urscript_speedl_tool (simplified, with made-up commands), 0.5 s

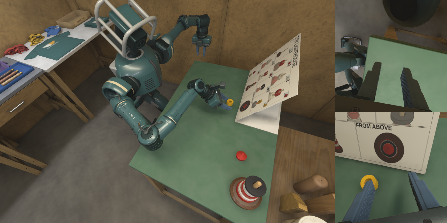R 222 630 502, 76 65 -1, -1 -1 -100, 53. L 146 625 941, 0 100 1, 89 1 -46, 32. Base. Camera 1506, -10 79 60, 99 13 0

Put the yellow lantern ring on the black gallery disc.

right: speedl(in_tool([0.002, -0.092, 0.032, 0.11, 0.00, -0.08]), a=5)
right: rq_move(131)
left: speedl(in_tool([0.000, 0.000, 0.000, 0.00, 0.00, 0.00]), a=5)
left: rq_move(181)
set_base([0.000, 0.000, 0.000])
